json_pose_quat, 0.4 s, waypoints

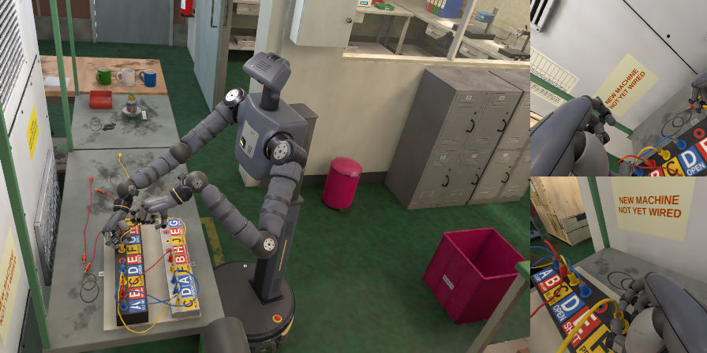R 652 133 71, -19 68 -71, 95 30 3, 2, tips 19 35 106, 19 58 108, 7 45 63, -10 44 56, -22 42 51. L 596 253 255, 36 17 -92, -93 18 -33, 36, tips 15 -12 111, 15 -81 112, 6 -44 74, -10 -40 66, -21 -39 60. Base. Camera 873 1341 1237, -45 -70 -55, -88 45 14
{"right": {"position": [0.652, 0.133, 0.071], "rotation": [0.301, -0.543, -0.747, -0.237], "gripper": 0.002, "thumb": [0.019, 0.035, 0.106], "index": [0.019, 0.058, 0.108], "middle": [0.007, 0.045, 0.063], "ring": [-0.010, 0.044, 0.056], "little": [-0.022, 0.042, 0.051]}, "left": {"position": [0.596, 0.253, 0.255], "rotation": [0.196, -0.639, 0.742, -0.055], "gripper": 0.036, "thumb": [0.015, -0.012, 0.111], "index": [0.015, -0.081, 0.112], "middle": [0.006, -0.044, 0.074], "ring": [-0.010, -0.040, 0.066], "little": [-0.021, -0.039, 0.060]}, "base": [0.000, 0.000, 0.000]}

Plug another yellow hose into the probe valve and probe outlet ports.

{"right": {"position": [0.652, 0.132, 0.067], "rotation": [0.302, -0.544, -0.747, -0.235], "gripper": 0.000, "thumb": [0.021, 0.059, 0.089], "index": [0.023, 0.035, 0.091], "little": [-0.022, 0.042, 0.050]}, "left": {"thumb": [0.014, -0.012, 0.111]}}
